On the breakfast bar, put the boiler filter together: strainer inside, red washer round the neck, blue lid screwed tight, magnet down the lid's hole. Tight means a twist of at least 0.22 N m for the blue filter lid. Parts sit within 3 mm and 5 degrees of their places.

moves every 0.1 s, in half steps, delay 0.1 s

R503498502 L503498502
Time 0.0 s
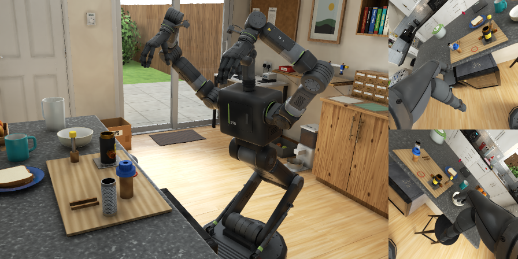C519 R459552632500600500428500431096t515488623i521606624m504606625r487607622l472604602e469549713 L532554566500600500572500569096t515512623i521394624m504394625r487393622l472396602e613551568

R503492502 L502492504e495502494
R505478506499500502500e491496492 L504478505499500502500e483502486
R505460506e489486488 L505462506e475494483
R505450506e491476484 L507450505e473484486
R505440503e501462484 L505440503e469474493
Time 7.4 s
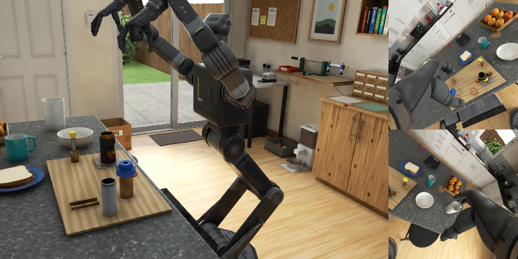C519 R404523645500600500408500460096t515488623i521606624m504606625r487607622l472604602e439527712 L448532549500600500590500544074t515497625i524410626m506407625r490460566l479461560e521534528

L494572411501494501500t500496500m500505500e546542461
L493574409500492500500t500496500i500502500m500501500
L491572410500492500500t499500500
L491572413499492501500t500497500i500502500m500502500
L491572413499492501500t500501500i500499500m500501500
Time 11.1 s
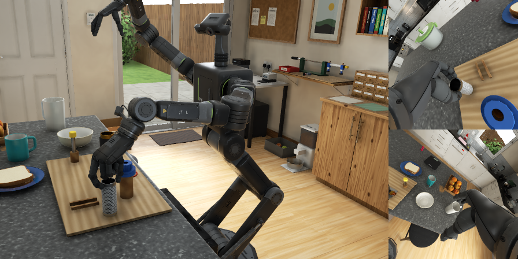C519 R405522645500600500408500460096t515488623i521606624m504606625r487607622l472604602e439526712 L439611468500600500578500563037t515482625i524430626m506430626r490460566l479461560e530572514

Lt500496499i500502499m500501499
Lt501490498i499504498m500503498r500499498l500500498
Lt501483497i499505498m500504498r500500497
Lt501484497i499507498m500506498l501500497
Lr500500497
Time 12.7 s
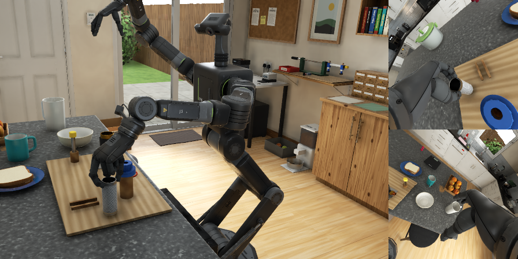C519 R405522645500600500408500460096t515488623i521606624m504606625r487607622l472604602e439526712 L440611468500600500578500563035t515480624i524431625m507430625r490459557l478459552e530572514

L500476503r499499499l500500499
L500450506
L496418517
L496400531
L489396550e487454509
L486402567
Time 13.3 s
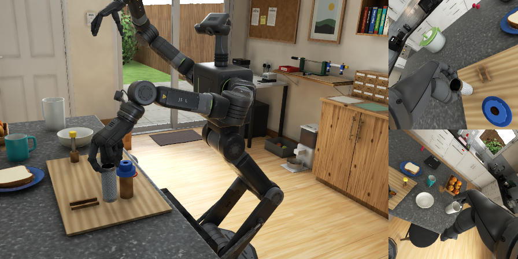C519 R405522645500600500408500460096t515488623i521606624m504606625r487607622l472604602e439526712 L439595472500600500577500563035t516480624i524431625m507430625r490458556l478459551e528565515

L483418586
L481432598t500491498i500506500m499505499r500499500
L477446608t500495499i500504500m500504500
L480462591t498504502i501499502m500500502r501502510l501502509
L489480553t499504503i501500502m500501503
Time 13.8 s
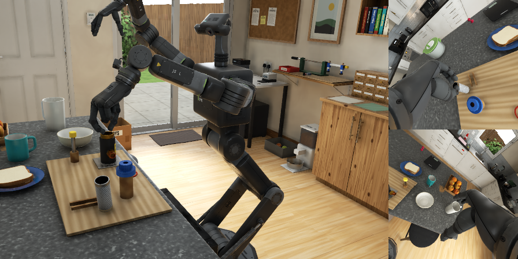C519 R405522645500600500408500460096t515488623i521606624m504606625r487607622l472604602e439526712 L434579491500600500577500563011t516465622i523440624m506438623r490458556l478459551e526559517

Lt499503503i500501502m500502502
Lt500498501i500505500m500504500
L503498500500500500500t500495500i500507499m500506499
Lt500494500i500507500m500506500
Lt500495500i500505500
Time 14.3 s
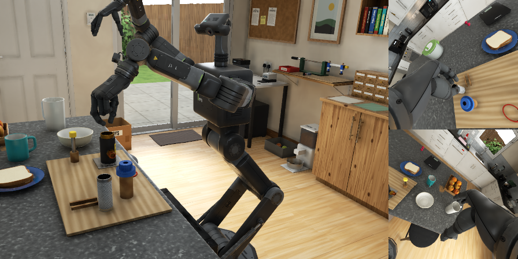C519 R405523645500600500408500460096t515488623i521606624m504606625r487607622l472604602e439527712 L433576498500600500577500563010t515467625i524443625m506442625r491460566l479461560e525558517

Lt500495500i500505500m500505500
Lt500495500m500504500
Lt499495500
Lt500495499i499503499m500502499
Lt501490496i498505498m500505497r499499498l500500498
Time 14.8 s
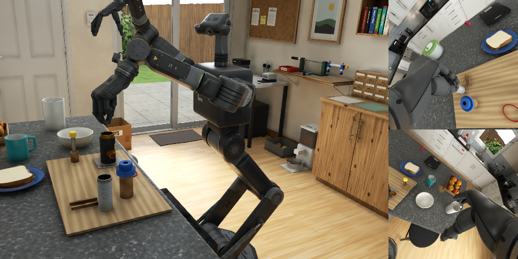C519 R405523645500600500408500460096t515488623i521606624m504606625r487607622l472604602e439527712 L433576498500600500577500563000t515459625i524449626m506449626r491460566l479461560e525558517

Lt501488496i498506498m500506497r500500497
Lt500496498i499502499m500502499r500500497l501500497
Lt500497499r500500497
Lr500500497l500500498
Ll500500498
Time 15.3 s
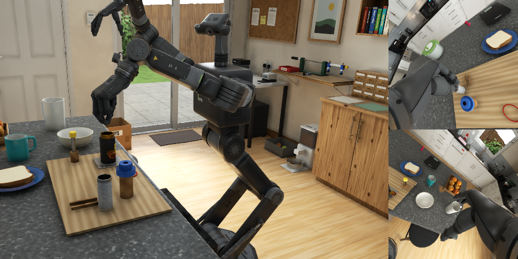C519 R405522645500600500408500460096t515488623i521606624m504606625r487607622l472604602e439527712 L433576498500600500577500563000t515458624i523450625m507450625r490460562l479460556e525558517

L503508492t500503500i501496501m500495501r500499500l500500499
L504522475500502500500t500519502i502481503m501484502r500500502l500500502
L506544454500504500500t500530501i502467501m501469501r500500504l500500504
L509560435t500531500i500472500m500468500r500500505
L510574425500504500500i498484498r500500502
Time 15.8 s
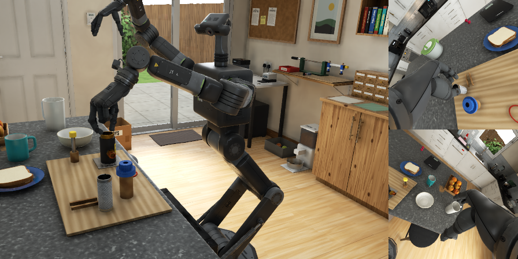C519 R405523645500600500408500460096t515488623i521606624m504606625r487607622l472604602e439527712 L433584489500600500579500562047t515484626i525422627m507423626r490460564l479461559e526562516

L511576423t500510499i498491498m499490499r500500502
L509572435500504500500
L506562451
L505546473
L503532492
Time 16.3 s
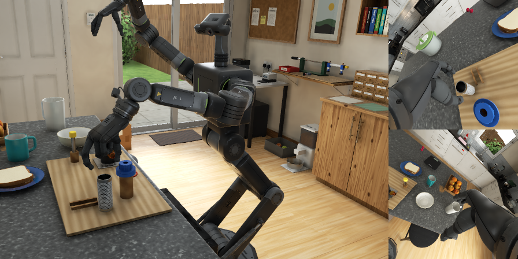C519 R405523645500600500408500460096t515488623i521606624m504606625r487607622l472604602e439527712 L435602474501600501580499560066t515494625i523413625m506413625r490460566l479460559e527569515

L500516503
hold
hold
hold
L501506501499500501500t500496500i500505500m500505500
L501514501e507502499
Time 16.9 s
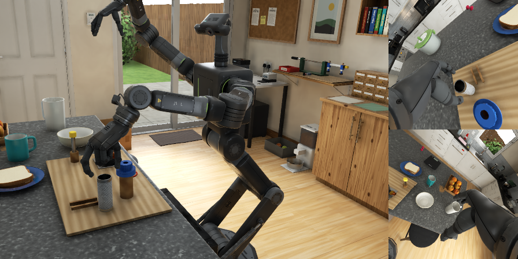C519 R405522645500600500408500460096t515488623i521606624m504606625r487607622l472604602e439526712 L435605474500600500580500560065t515493625i523414625m506413625r490460566l479460559e527571515

L501524501t500496500i500505500m500505500e507502499
L501524504t500496500i500505500m500505500
L501522504i500505500m500505500
L501514504t500497500i500505500m500505500
L500506503t500496500i500505500m500505500
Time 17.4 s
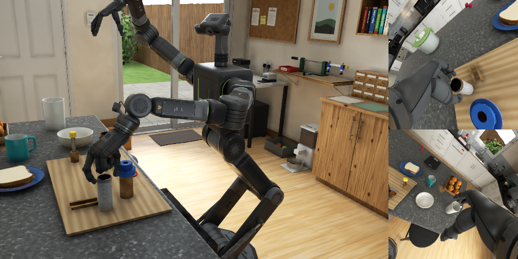C519 R405523645500600500408500460096t515488623i521606624m504606625r487607622l472604602e439527712 L435611474500600500580500560052t515488625i523421625m506421626r490460566l479460559e529572515

Lt500496500i500505500m500505500
Lt500496500i500505500m500505500
Lt500496500i500505500m500505500
Lt500495500i500505500m500506500
Lt500495500i500505500m500506500
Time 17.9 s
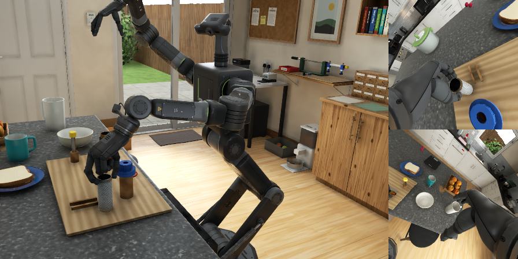C519 R405522645500600500408500460096t515488623i521606624m504606625r487607622l472604602e439527712 L435611474500600500580500560038t515482625i523429625m506429626r490460566l479460559e529572515

Lt500499500i500502500m500503500
Lt500494499m500502499r500500499
Lt501488498i500504499m500504498r500500497l500500498
Lt501483496i499506498m500506497
Lt501485497i499507498r500500497l501500497
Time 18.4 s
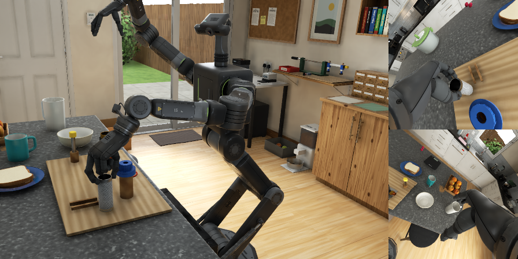C519 R405522645500600500408500460096t515488623i521606624m504606625r487607622l472604602e439527712 L435611474500600500580500560036t515481625i524430626m506430626r490460565l479460558e529572515

Lt501484497i499508498m499509497r500500497
Li499509498l501499498
Lr500500497l500500498
Lm500508498r500500497l500500498
L503484503
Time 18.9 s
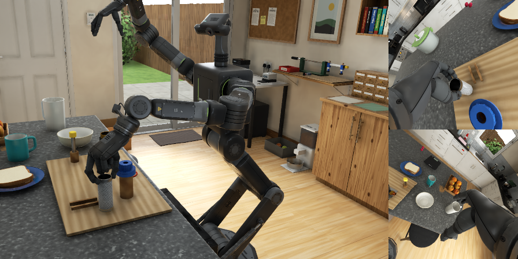C519 R405522645500600500408500460096t515488623i521606624m504606625r487607622l472604602e439527712 L435611474500600500580500560035t515480624i523431625m506431625r491460561l479460555e529572515

L501464504r499499497l500499498
L498438513
L496416528
L494406549t500484497r500499498l500499498
L488410570
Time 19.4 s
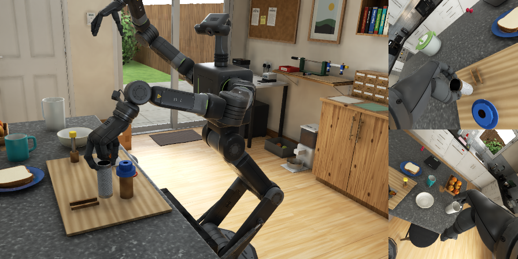C519 R405522645500600500408500460096t515488623i521606624m504606625r487607622l472604602e439527712 L434597478499600500580501560035t515480624i523431625m506431625r490459557l478459552e527567515

L485426590
L481438604r500498499e488470508
L481452612e484470509
L481462615
L479472619
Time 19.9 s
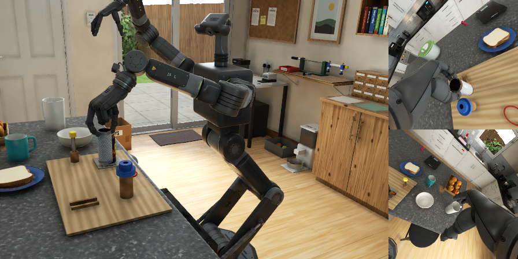C519 R405523645500600500408500460096t515488623i521606624m504606625r487607622l472604602e439527712 L430583500500600499580501560035t515480624i523431625m506431626r490457556l478458551e525561516

L479476619
L479484619
L479486619e459480521
L479490619e455478525
L479492619e451480529
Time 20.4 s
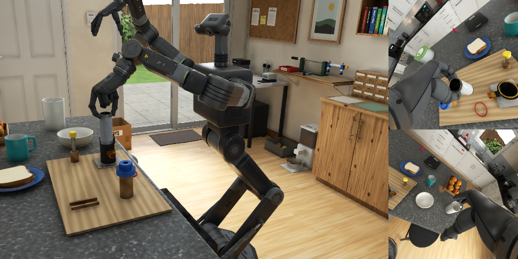C519 R405522645500600500408500460096t515488623i521606624m504606625r487607622l472604602e439527712 L424579530500600499580501560035t515480624i523431625m506431626r490457556l478458551e517557520

L480498618e446484533
L481498610
L486498589
L490498558
L496496531
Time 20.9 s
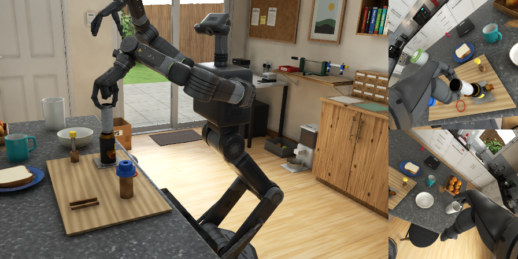C519 R404523645500600500408500460096t515488623i521606624m504606625r487607622l472604602e439526712 L420579556500600499580501560035t515480624i523431625m506431626r490457556l478458551e504553528

hold
hold
hold
L503498500t502484497
hold
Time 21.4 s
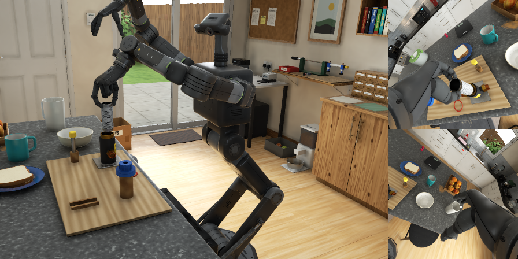C519 R405523645500600500408500460096t515488623i521606624m504606625r487607622l472604602e439526712 L419579558500600500580500560035t515480624i523431625m506431626r490457556l478458551e502553530

hold
hold
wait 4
L504498499
hold
hold
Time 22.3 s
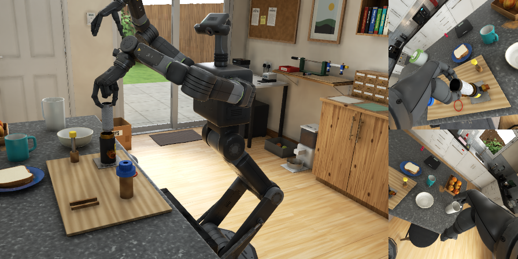C519 R404523645500600500408500460096t515488623i521606624m504606625r487607622l472604602e439526712 L419579558500600500580500560035t515480624i523431625m506431626r490457556l478458551e503553530

hold
L500500500
L499502499
L497506497
L496506496499500499500
L497508497
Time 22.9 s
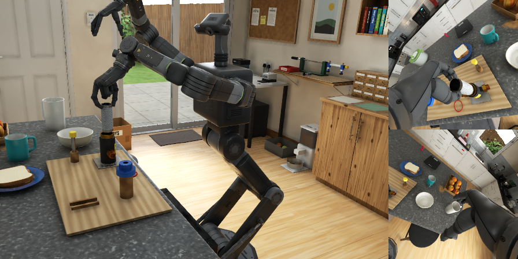C519 R404523645500600500408500460096t515488623i521606624m504606625r487607622l472604602e439526712 L419580557500600499580500560035t515480624i523431625m506431626r490457556l478458551e502553530

L500506500
L503508500
L503506500
L503508500
L503506500
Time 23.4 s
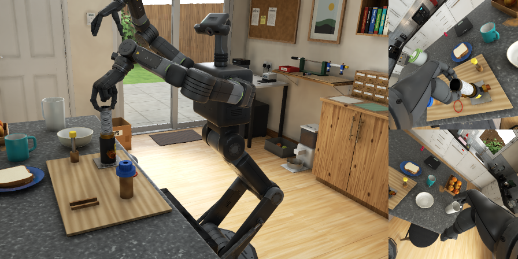C519 R404523645500600500408500460096t515488623i521606624m504606625r487607622l472604602e439526712 L418582557501600499580500560035t515480624i523431625m506431626r490457556l478458551e502555529

L503504500
hold
hold
hold
L501514501
L501530501
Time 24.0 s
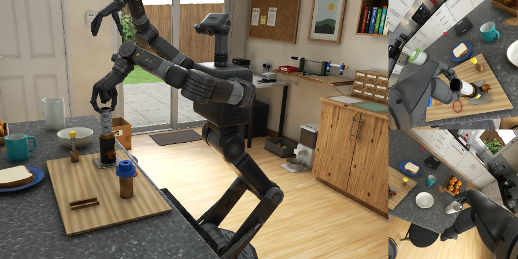C519 R404523645500600500408500460096t515488623i521606624m504606625r487607622l472604602e439526712 L418584557500600499580500560035t515480624i523431625m506431626r490457556l478458551e502555529

L503552500e503522492
L503564500e506528489
L504568502e505528490
L504562502
L503544500
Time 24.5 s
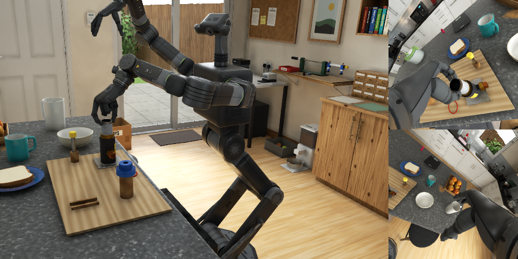C519 R404523645500600500408500460096t515488623i521606624m504606625r487607622l472604602e439527712 L418598557501600499580500560035t515480624i523431625m506431626r490457556l478458551e503562527

L501528501
L501510501
hold
hold
Lt500488498i499506499m500506498
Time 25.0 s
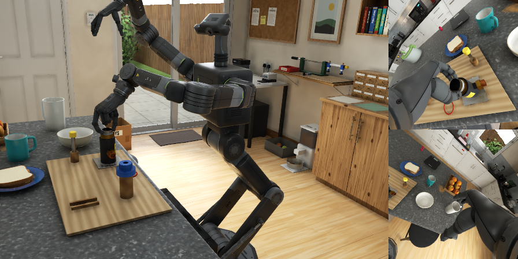C519 R404523645500600500408500460096t515488623i521606624m504606625r487607622l472604602e439526712 L418604557501600499580500560035t515480624i523431625m506431626r490457556l478458551e503564527

L503494500t500496500i500502500m500502500
Lt500501500i500499500m500499500
L503492500t500501500i500499500
L506482497t500501500i500498500m500498500
L512470492t500502500i500497500m500498500
L531470472500498500500t500505500i500493500m500493500r500501501l500501501
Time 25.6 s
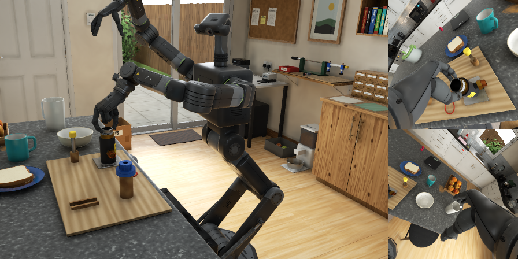C519 R404523645500600500408500460096t515488623i521606624m504606625r487607622l472604602e439527712 L419600556500600499580500560040t515483625i524428626m506429626r490457556l478458551e504563526

L553480451t500510500i500488500m500487500r500501502
L571496432500496500500t500514500i500485500m500483500r500501505l501502505
L577510427500496500500t500515500i500483500m500483500r500501504l501501504e587512456
L574532427500496500500t500509500r500502507l501502504e588520463
L565552438500496500500m500494499r500500504l501502503e585524468
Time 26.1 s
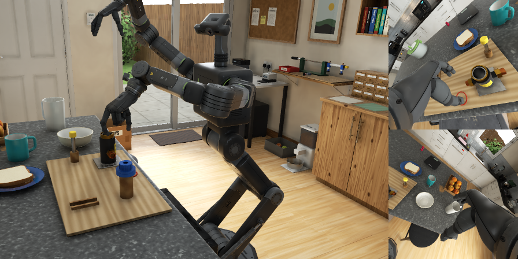C519 R405522645500600500408500460096t515488623i521606624m504606625r487607622l472604602e439527712 L435601541500600499578501562078t515500625i524407626m506408626r490459561l479460555e522565517

L552576453500496500500r499499503
L535590468r500500502l500500502
L521592481500498500500
L512582492
L504560499r500500501l500499501
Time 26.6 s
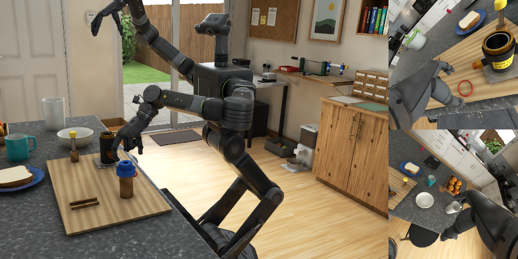C519 R405523645500600500408500460096t515488623i521606624m504606625r487607622l472604602e439527712 L443622533500600499577500564080t515501625i524406626m506406625r490460565l479462558e534574513

L503536503
L501514501
hold
L501498501
hold
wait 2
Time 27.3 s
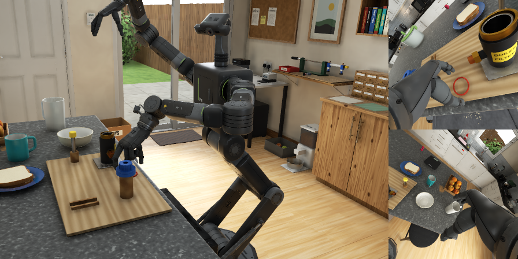C519 R405523645500600500408500460096t515488623i521606624m504606625r487607622l472604602e439527712 L443627532500600499577501564080t515501625i524406626m506406625r490459566l479461559e534576513

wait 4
L501504501500498500500t500499500i500502500m500503500
L499512501t500497500i500504500m500505500
L499520501i500504500m500505500
L499520501499498501500t500497500i500504500m500505500
L500518500t500497500i500504500m500505500
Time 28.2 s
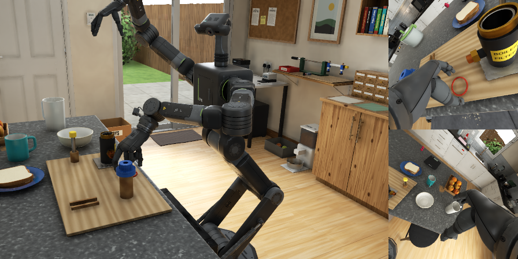C519 R404523645500600500408500460096t515488623i521606624m504606625r487607622l472604602e439527712 L443631532500600499576501565072t515498625i524410626m506411625r490459566l479461559e533577514

L501516501i500504500m500505500
L501510501t500497500i500504500m500505500
L503508503t500497500i500504500m500505500
Li500504500m500505500
Lt500497500i500505500m500505500
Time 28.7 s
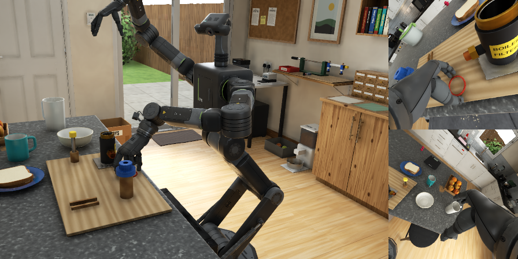C519 R405523645500600500408500460096t515488623i521606624m504606625r487607622l472604602e439527712 L442634532500600499576501565062t515494625i524416626m506418625r490459566l479461559e533579514

Lt500497500i500505500m500505500
Lt500497500i500505500m500505500
Lt500496500i500505500m500505500
Li500505500m500505500
Lt500501500i500505500m501500500
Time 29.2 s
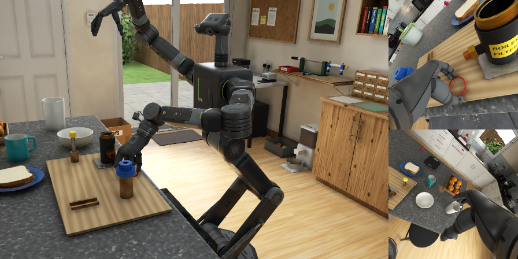C519 R405523645500600500408500460096t515488623i521606624m504606625r487607622l472604602e439527712 L443634532500600499576501565053t515492625i524423626m506425625r490459566l479461559e533579514

Li500506500m500499500
Lt500499500i500501500m500501500
L501498501t500490499i500502499m500505499r500500499
Lr500500498l500500498
Li500503499r500500497
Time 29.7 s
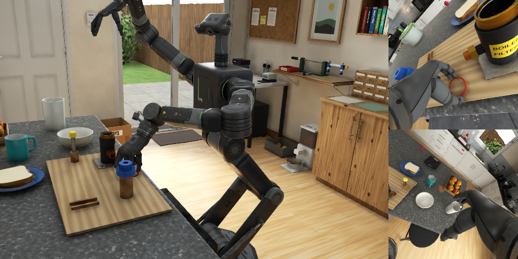C519 R405523645500600500408500460096t515488623i521606624m504606625r487607622l472604602e439527712 L443634532500600499576501565050t515491624i524426625m506426625r490459565l479461559e533579514

Lt500492500i500504500m500505499r500500497l501500497
Lt500494500i500504500r500500497l501499498
Lt500493500i499504500m500505499l501499498
Lt500492500r500499498l500499498
Lt501491499i499503499m500506498r500499498
Lt501490499i500503499l500499498
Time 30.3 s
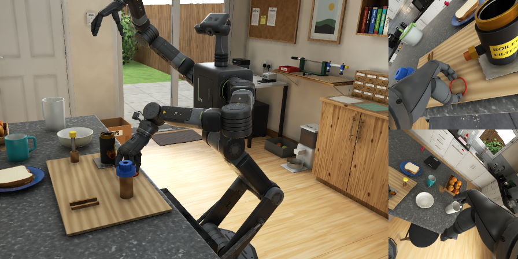C519 R405523645500600500408500460096t515488623i521606624m504606625r487607622l472604602e439527712 L442633532500600499576501565042t515486624i523431625m507428625r490458560l479459554e533579514

Lt501489499i500504499m500507498r499499498
L501492501t501487498r499499498
L501472501e501482499
L498442504500498500500t501485498i499505499m499509498r500499498l500500498
L495412507500496500500
L489396515500496500500
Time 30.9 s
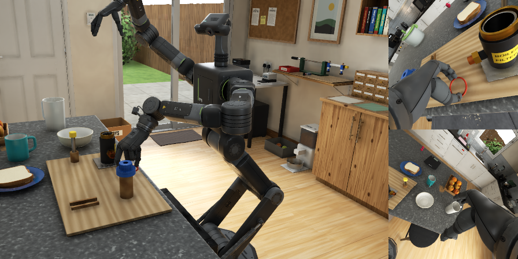C519 R405523645500600500408500460096t515488623i521606624m504606625r487607622l472604602e439527712 L442624533500600499575501566041t515485624i523431625m506428626r490457557l478459552e532574514

L482390522500496500500
L470398535500496500500
L457410548500496500500e432452524
L442432561499496499500
L433454572499494499500
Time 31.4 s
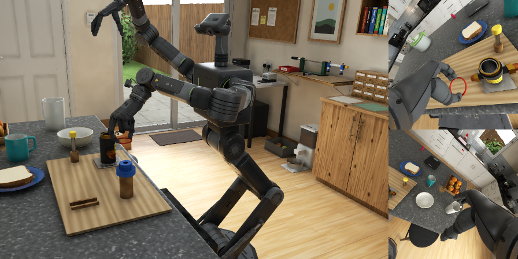C519 R405522645500600500408500460096t515488623i521606624m504606625r487607622l472604602e439526712 L433601542500600499572501569041t515485624i523431625m506428626r490457557l478459551e519564518

L431478576500494500500
L434494571
L449506554499496501500
L472514534
L489514515
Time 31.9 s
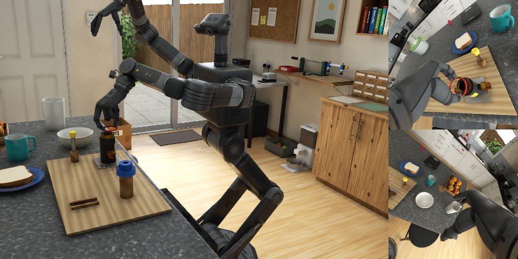C519 R404523645500600500408500460096t515488623i521606624m504606625r487607622l472604602e439526712 L419600557500600498570501572041t515485624i523431625m506428626r490457557l478459551e500562529

hold
hold
hold
hold
hold
hold
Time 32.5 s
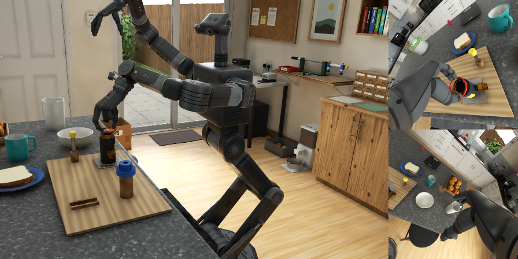C519 R404523645500600500408500460096t515488623i521606624m504606625r487607622l472604602e439526712 L418601557500600498570501572041t515485624i523431625m506428626r490457557l478459551e500563529

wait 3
L499502499503500500500
L496506496504500502500
L496508496
L500504497
L503502500
